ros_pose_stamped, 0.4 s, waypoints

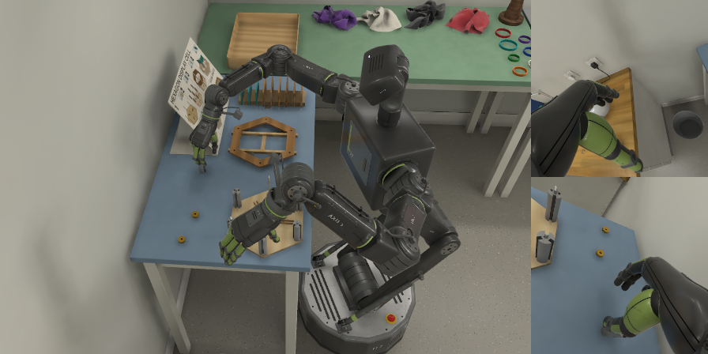R 543 -269 982, 0 0 -100, 75 66 0, 51, tips 15 14 125, 23 80 126, 6 80 126, -10 40 66, -21 39 59. L 523 340 1287, -1 0 -100, -100 0 1, 96, tips 15 12 123, 21 -106 124, 4 -106 125, -13 -107 122, -28 -104 102. Base. Camera 628 951 2207, -15 -65 -75, -96 26 -3
right_pose: {position: {x: 0.5427, y: -0.2686, z: 0.9817}, orientation: {x: -0.413, y: -0.911, z: 0.000, w: 0.002}}
right_gripper: {position: 0.0513}
right_thumb: {thumb_x: 0.0153, thumb_y: 0.0137, thumb_z: 0.1250}
right_index: {index_x: 0.0233, index_y: 0.0798, index_z: 0.1257}
right_middle: {middle_x: 0.0059, middle_y: 0.0801, middle_z: 0.1257}
right_ring: {ring_x: -0.0097, ring_y: 0.0401, ring_z: 0.0658}
right_little: {little_x: -0.0210, little_y: 0.0388, little_z: 0.0594}
left_pose: {position: {x: 0.5233, y: 0.3400, z: 1.2868}, orientation: {x: 0.707, y: -0.707, z: -0.005, w: 0.004}}
left_gripper: {position: 0.0960}
left_thumb: {thumb_x: 0.0151, thumb_y: 0.0120, thumb_z: 0.1231}
left_index: {index_x: 0.0211, index_y: -0.1057, index_z: 0.1242}
left_middle: {middle_x: 0.0040, middle_y: -0.1062, middle_z: 0.1253}
left_ring: {ring_x: -0.0125, ring_y: -0.1069, ring_z: 0.1215}
left_little: {little_x: -0.0281, little_y: -0.1044, little_z: 0.1022}
base: {forward: 0.0000, left: 0.0000, turn_left: 0.000}

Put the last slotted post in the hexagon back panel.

right_pose: {position: {x: 0.5661, y: -0.3242, z: 0.9697}, orientation: {x: -0.305, y: -0.952, z: -0.001, w: 0.001}}
right_gripper: {position: 0.0517}
right_thumb: {thumb_x: 0.0154, thumb_y: 0.0137, thumb_z: 0.1250}
right_index: {index_x: 0.0235, index_y: 0.0808, index_z: 0.1256}
right_middle: {middle_x: 0.0058, middle_y: 0.0810, middle_z: 0.1256}
right_ring: {ring_x: -0.0098, ring_y: 0.0402, ring_z: 0.0652}
right_little: {little_x: -0.0207, little_y: 0.0389, little_z: 0.0594}
left_pose: {position: {x: 0.5234, y: 0.3396, z: 1.2867}, orientation: {x: 0.707, y: -0.707, z: -0.005, w: 0.004}}
